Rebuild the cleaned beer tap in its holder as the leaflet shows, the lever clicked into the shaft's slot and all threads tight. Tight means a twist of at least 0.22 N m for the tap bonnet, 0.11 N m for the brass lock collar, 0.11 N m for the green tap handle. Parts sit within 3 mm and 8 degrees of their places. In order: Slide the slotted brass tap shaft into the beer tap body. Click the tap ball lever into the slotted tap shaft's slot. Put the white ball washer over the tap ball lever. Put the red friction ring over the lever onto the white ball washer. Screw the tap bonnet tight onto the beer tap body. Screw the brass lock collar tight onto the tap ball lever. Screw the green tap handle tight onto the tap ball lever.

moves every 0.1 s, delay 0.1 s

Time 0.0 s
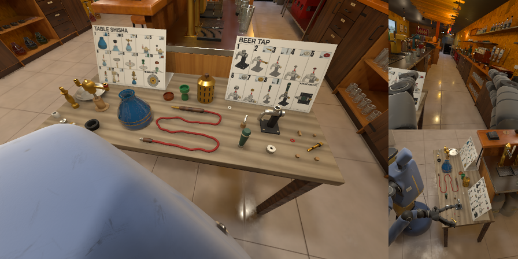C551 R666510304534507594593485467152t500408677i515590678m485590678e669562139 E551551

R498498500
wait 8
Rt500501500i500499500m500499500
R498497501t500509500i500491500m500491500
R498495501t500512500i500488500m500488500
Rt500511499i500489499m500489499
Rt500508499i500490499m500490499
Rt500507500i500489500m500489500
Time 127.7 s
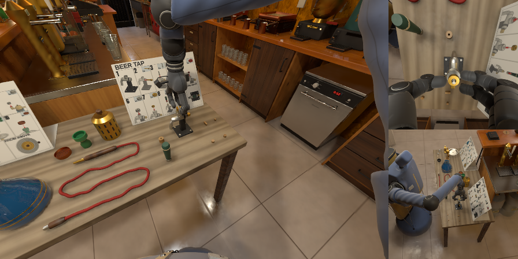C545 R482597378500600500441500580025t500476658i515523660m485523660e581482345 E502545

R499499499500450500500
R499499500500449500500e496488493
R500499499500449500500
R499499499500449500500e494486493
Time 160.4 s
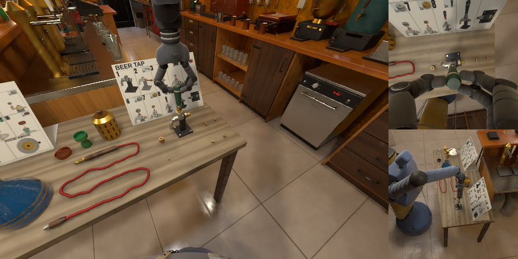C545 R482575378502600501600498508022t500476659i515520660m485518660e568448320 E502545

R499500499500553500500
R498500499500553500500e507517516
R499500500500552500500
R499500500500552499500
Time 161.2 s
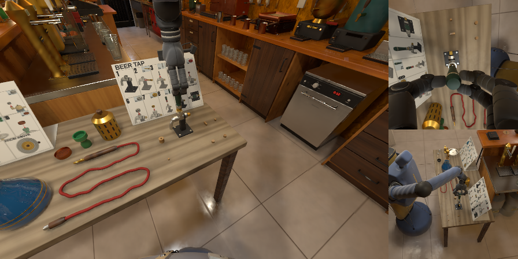C545 R481574378501600498513497401022t500475659i515520660m485518660e576461332 E502545

R500500499500551500500e510518514
R500500499500550500500
R500500499500550500500
R500500498500550500500e509517510
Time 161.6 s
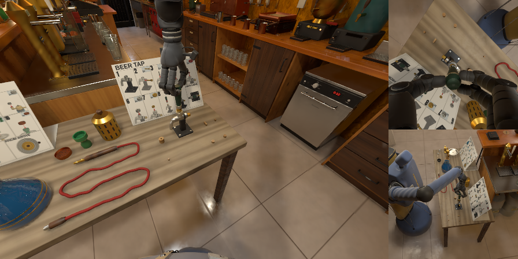C545 R482575378499600498444497417022t500475659i515520660m485518660e581468336 E502545

R500500498500550500500
R500500498500550500500
R500500497500550500500e507515509
R500500497500549500500
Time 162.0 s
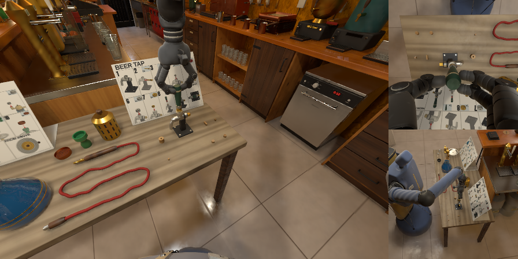C545 R482575378497600498403497476022t500475659i515520660m485518660e584474339 E502545

R499500497500550500500e505513507
R499500497500550500500
R499500497501549500500e501505503
R499500497500546500500e499494497
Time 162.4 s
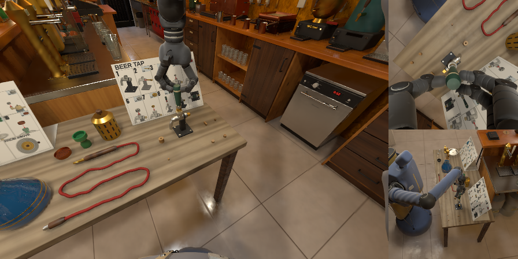C545 R482575378497600501411497545022t500475659i515520660m485518660e586477341 E502545

R498500497500544500500e497490495
R498500497500539500500e494483489
R498500497500531500500t500504499i500494497m500496498e492477485
R498500497500519500500t500501500i500499500m500499500
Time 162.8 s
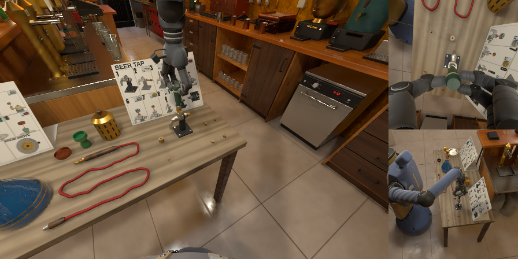C545 R482575378498600502449497586022t500475659i515520660m485518660e583469337 E502545

R498500497501509500500t500499500i500501500m500501500
Rt500497500i500502500m500502500
Rt500496500i500503500m500503500
Rt500495500i500506500m500506500
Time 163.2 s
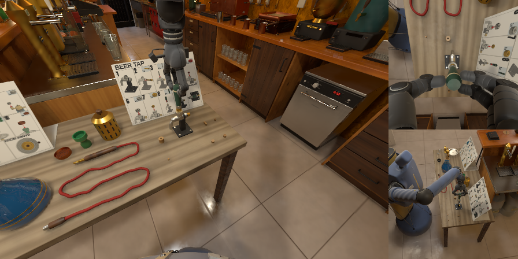C545 R482575378498600502457497590027t500472659i515523660m485521660e583469336 E502545

Rt500498500m500508500
Rt500500499i500503500
R499499499499496499500t500501500m500503500
R499497500498485498500t500501500m500500499e492494497
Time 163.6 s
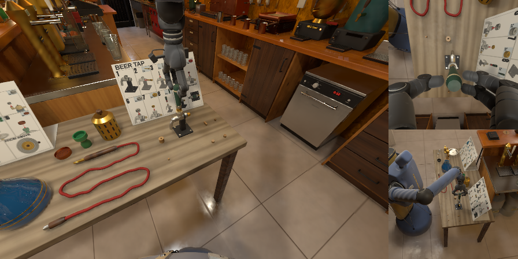C545 R482575378498600502454497589035t500471658i515527661m485528660e583469336 E502545

R498497500498471498500m500499500
R498497499499459498500m500499500e491487493
R500498498500452499500
R500498499500449500500e494486490
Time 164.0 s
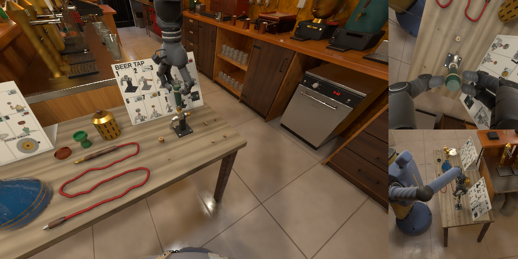C545 R482575378500600500415500553034t500471659i515527661m485527660e579464333 E502545

R500500499500449500500
R499499499500448500500e493487490
R499499499500448500500
R499498500500448500500e491486489
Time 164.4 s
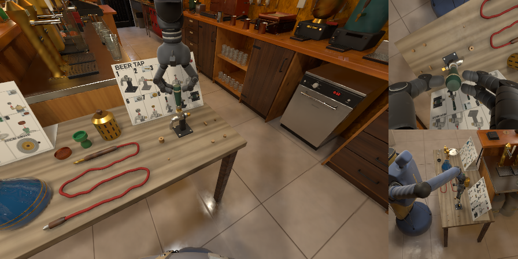C545 R482575378500600500402500481034t500471659i515527661m485527660e577458329 E502545

R499499499500448500500
R499498499500449500500
R499499499500449500500e490487489
R499499499500448500500
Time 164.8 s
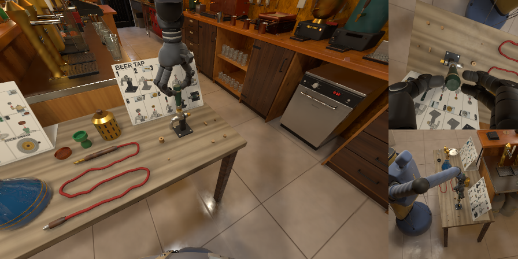C545 R482575378500600500441500420034t500471659i515527661m485527660e573452324 E502545

R499499499500449500500e488486487
R500499499500449500500
R499499499500449500500
R499499499500447500500e486487487
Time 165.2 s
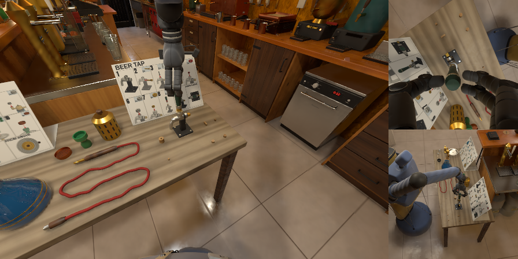C545 R482575378500600500511500401034t500471659i515527661m485527660e568446318 E502545

R499499499500446500500
R499498499500446500500
R499499499500446500500e484488485
R500499499500447500500
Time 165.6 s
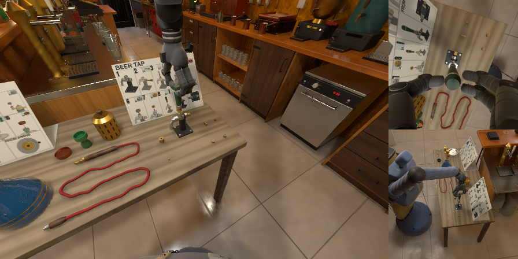C545 R482575378500600500578500437034t500471659i515527661m485527660e561440311 E502545

R500498499500446500500
R499498499500446500500e482489485
R499498499500446500500
R499499499500446500500e480490485
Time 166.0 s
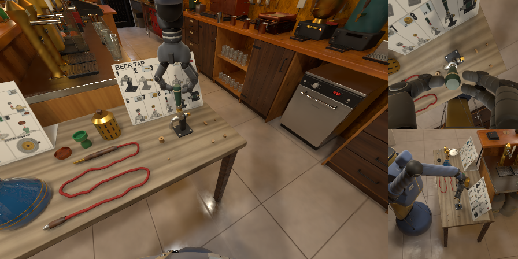C545 R482575378501600500599499510034t500471659i515527661m485527660e553434304 E502545

R499499499499446501500
R500499499499451500500t500505500i500494500m500495500e489496494
R500499500500459500500e505503505
R499499499500472500500m500495500e514508513
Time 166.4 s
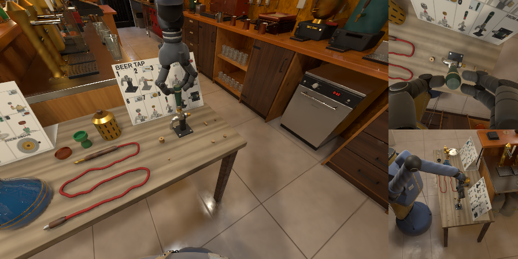C545 R482575378500600500569500572027t500474659i515523661m485524660e550432301 E502545

R500500499500485500500t500498500i500494500m500495500e514508513
R499499499500494500500i500499500m500495500
R499499499i500500499m500495500
Rm500495500
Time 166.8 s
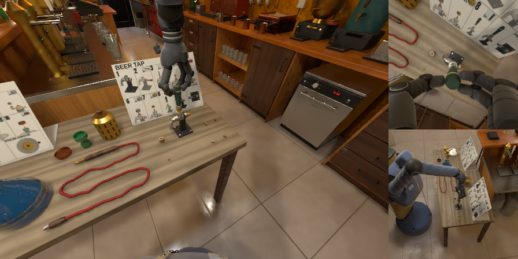C545 R482575378500600500558500581026t500472659i515521661m485519660e553434304 E502545

Rt500502499i500498499m500500499
Rt500504499i500496499m500499499
R498499499500507500500t500505499e511508512
R498500499500519500500m500497499e527520527
R499501499500533500500t500504498i500496498m500496498e533525533
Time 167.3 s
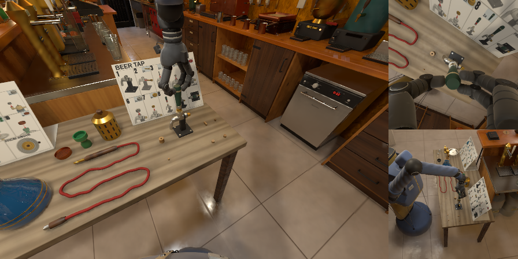C545 R482575378500600500564500577023t500474659i515520660m485519660e559437308 E502545

R499501499501545500500t500504498i500495498
R498501499501552499500t500505498m500496498
R498500499500554499500t500506497i500495498m500496498
R498500499500554500500t500506498
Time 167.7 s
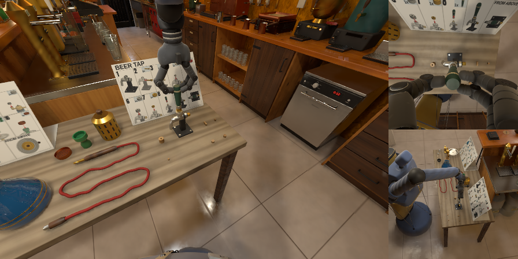C545 R482575378500600500597500523022t500474658i515520660m485518660e567445317 E502545

R499500499500554500500
R499500499500554500500e510517516
R499500500500554500500
R499500499501554500500
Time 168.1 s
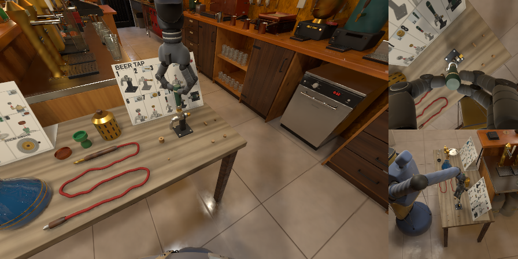C545 R482575378500600500586500449022t500474658i515520660m485518660e573451323 E502545

R499500499500553500500e508516515
R499500499500551500500
R499500499500551500500
R500500499500551500500
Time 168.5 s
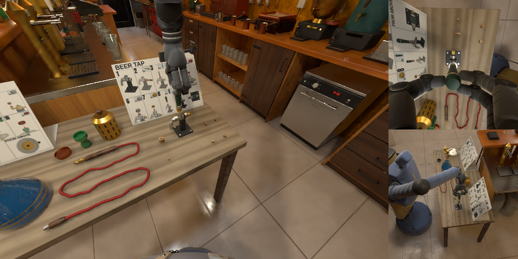C545 R481575378499600500528500404022t500474658i515520660m485518659e577458329 E502545

R500500499500550499500e503510508
R500500499500547499500e500505504
R500500498501546499500
R500500498501548500500e506514511
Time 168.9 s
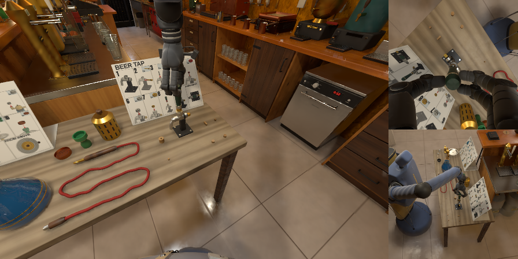C545 R482575378500600500459500409022t500474658i515520660m485518659e578461332 E502545

R500500498500550500500
R500500498500551500500e506515511
R500500498500551500500
R499500497501551500500e505514510
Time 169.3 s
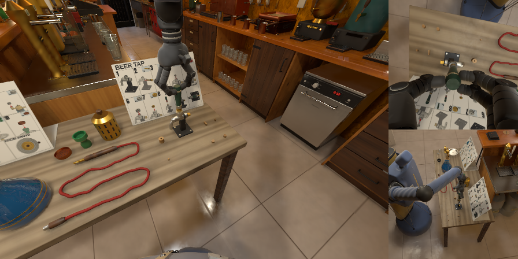C545 R482575378500600500409500458022t500474658i515520660m485518659e581467335 E502545

R499500497501551500500
R499500497500551500500
R499500497500551500500e502514509
R499500497500551499500
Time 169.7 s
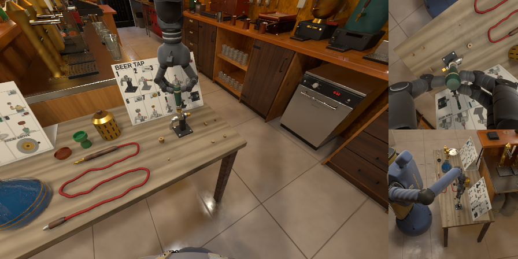C545 R482575378499600500405499530022t500475658i515520660m485518660e583472339 E502545

R498500497500551499500
R498500497500548500500e501507505
R498500497501542500500e496488493
R498500497501533499500t500504499i500496499m500497500e492477485
